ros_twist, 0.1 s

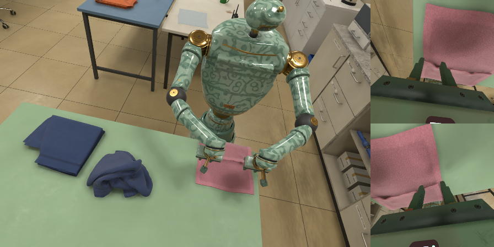R 498 -92 866, -34 -2 -94, 1 -100 2, 40. L 499 125 864, -34 2 -94, -1 -100 -1, 40. Base. Camera 1119 -220 1756, -68 0 -74, -15 98 14

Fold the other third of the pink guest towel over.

right_twist: {linear: {x: 0.097, y: 0.007, z: 0.050}, angular: {x: 0.01, y: -0.52, z: 0.00}}
right_gripper: {position: 0.040}
left_twist: {linear: {x: 0.098, y: -0.006, z: 0.050}, angular: {x: -0.03, y: -0.51, z: 0.00}}
left_gripper: {position: 0.040}
cmd_vel: {linear: {x: 0.000, y: 0.000}, angular: {z: 0.00}}
